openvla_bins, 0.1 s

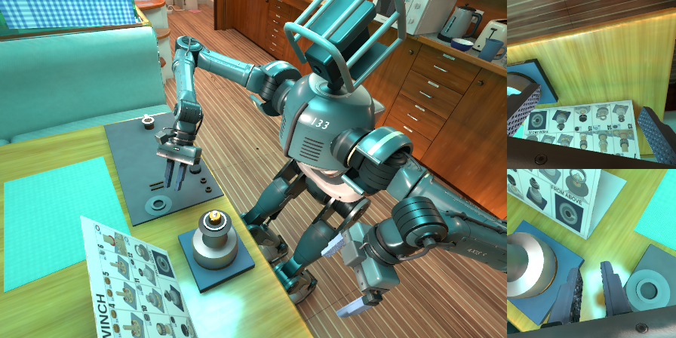R -229 45 786, -24 96 14, -96 -26 14, 22. L 164 220 548, -42 67 61, 6 69 -72, 110. Base. Camera 772, 9 -73 -68

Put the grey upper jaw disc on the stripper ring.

114 133 147 129 128 128 133 128 128 128 128 128 128 255 128 128 128
